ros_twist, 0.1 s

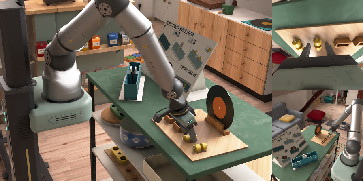R 410 -340 791, 40 -2 -92, 4 100 0, 50. Base. Camera -353 -1351 1555, 42 80 -43, 89 -46 2

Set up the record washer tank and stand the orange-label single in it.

twist: {linear: {x: 0.002, y: 0.000, z: -0.006}, angular: {x: 0.00, y: 0.00, z: 0.00}}
gripper: {position: 0.050}
cmd_vel: {linear: {x: 0.000, y: 0.000}, angular: {z: 0.00}}
